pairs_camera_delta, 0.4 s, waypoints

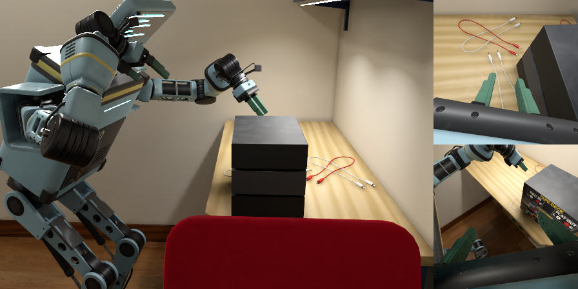R -192 -198 1119, 52 41 75, 81 6 -59, 110. L 163 -116 1399, 61 79 -2, -41 30 -86, 36. Base. Camera 551, -1 -95 -32

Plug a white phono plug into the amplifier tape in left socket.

R: position x=+0 y=+0 z=+0 | L: position x=+118 y=+106 z=+1 rotation rx=-0.6 ry=-10.7 rz=-3.7 | base forward=+0 left=+0 turn_left=+0.0
